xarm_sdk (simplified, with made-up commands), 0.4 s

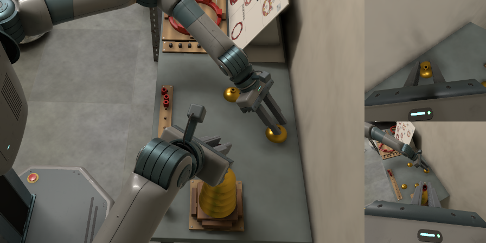R 645 -133 373, 40 58 -71, 82 -57 0, 16. L 853 137 47, 60 -35 -72, -50 -86 0, 33. Base. Camera 581 -588 1134, -2 56 -83, 100 3 0
right.set_servo_cartesian([645.2, -132.6, 373.2, -179.8, -44.8, 55.1])
right.set_gripper_position(106)
left.set_servo_cartesian([853.2, 137.5, 46.7, 180.0, -44.3, -30.2])
left.set_gripper_position(221)
base.move(0.0, 0.0, 0.0)

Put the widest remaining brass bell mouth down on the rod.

right.set_servo_cartesian([659.6, -109.7, 369.3, -179.8, -44.9, 55.1])
right.set_gripper_position(73)
left.set_servo_cartesian([854.4, 137.8, 36.6, 179.7, -45.0, -30.0])
left.set_gripper_position(100)
